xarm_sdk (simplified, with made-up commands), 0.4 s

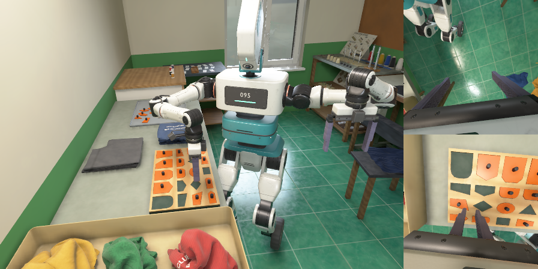R 502 -96 875, 1 0 -100, -89 -45 -1, 27. L 320 430 1015, 0 0 -100, -35 94 0, 128. Base. Camera 1298 320 1529, -80 -39 -46, -41 91 -4
right.set_servo_cartesian([502.3, -95.8, 875.2, -179.5, 0.0, -63.2])
right.set_gripper_position(183)
left.set_servo_cartesian([320.0, 429.9, 1014.8, 180.0, 0.0, -159.3])
left.set_gripper_position(850)
base.move(0.0, 0.0, 0.0)

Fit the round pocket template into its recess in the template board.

right.set_servo_cartesian([468.8, -211.3, 883.2, -180.0, 0.1, -63.2])
left.set_servo_cartesian([320.1, 429.8, 1014.8, 179.9, 0.0, -159.3])
